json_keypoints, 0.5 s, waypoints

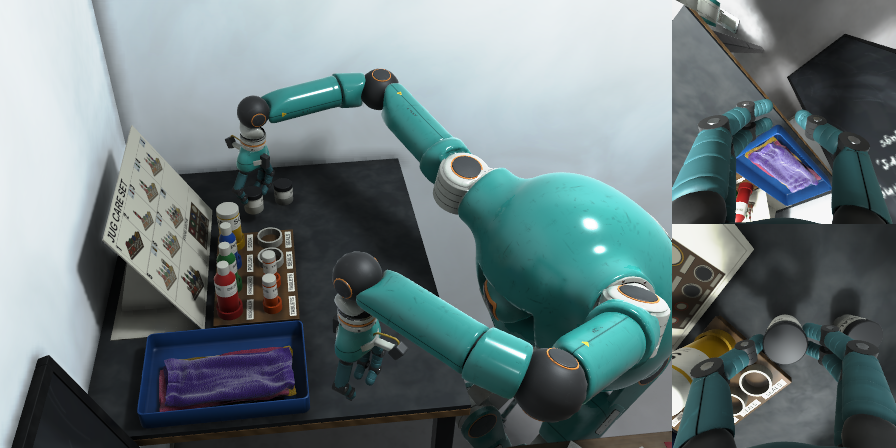R 429 -618 80, 7 -12 -99, -89 -45 -1, 39, tips 0 -28 145, 12 28 146, -12 29 146. L 523 77 164, 1 0 -100, 88 48 0, 24, tips 0 21 145, 12 -20 146, -12 -21 146. Base. Camera 900 772 1110, -35 -71 -61, -89 46 -3
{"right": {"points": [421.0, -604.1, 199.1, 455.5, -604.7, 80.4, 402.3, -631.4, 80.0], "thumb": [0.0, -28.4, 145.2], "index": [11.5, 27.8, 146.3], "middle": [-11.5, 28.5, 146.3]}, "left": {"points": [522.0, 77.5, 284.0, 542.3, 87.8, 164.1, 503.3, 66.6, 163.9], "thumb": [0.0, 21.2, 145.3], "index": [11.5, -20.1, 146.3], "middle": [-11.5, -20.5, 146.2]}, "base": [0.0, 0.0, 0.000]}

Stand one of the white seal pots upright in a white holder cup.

{"right": {"points": [410.9, -548.6, 229.6, 439.0, -553.0, 110.9, 398.8, -572.5, 110.5], "thumb": [0.0, -15.9, 142.0], "index": [11.5, 19.2, 144.3], "middle": [-11.5, 19.6, 144.1]}, "left": {"points": [522.0, 77.6, 284.0, 542.4, 87.9, 164.1, 503.2, 66.6, 163.9], "thumb": [0.0, 21.8, 145.6], "index": [11.5, -20.2, 146.3], "middle": [-11.5, -21.4, 146.9]}, "base": [-0.1, 0.0, 0.000]}
